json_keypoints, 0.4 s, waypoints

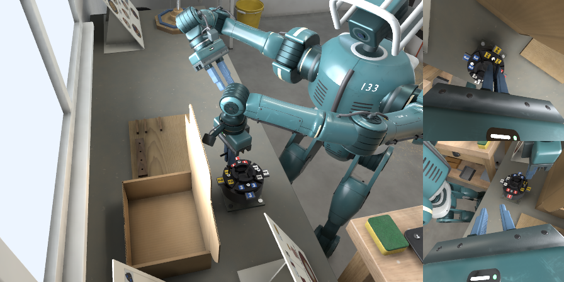R 337 -275 277, 0 71 -70, 100 0 0, 28. L 482 -127 173, 0 0 -100, -28 -96 0, 5. Base. Camera 985 250 878, -52 -47 -71, -68 74 2
{"right": {"points": [337.7, -360.3, 361.5, 313.5, -274.9, 277.2, 361.3, -274.8, 277.2]}, "left": {"points": [482.4, -127.4, 293.2, 478.9, -138.9, 173.1, 485.8, -115.3, 173.2]}, "base": [0.0, 0.0, 0.000]}

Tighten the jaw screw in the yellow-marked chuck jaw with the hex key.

{"right": {"points": [337.7, -360.3, 361.4, 313.6, -275.0, 277.1, 361.3, -274.9, 277.1]}, "left": {"points": [483.1, -127.4, 293.2, 488.2, -135.7, 173.2, 478.8, -118.0, 173.3]}, "base": [0.1, 0.0, 0.000]}
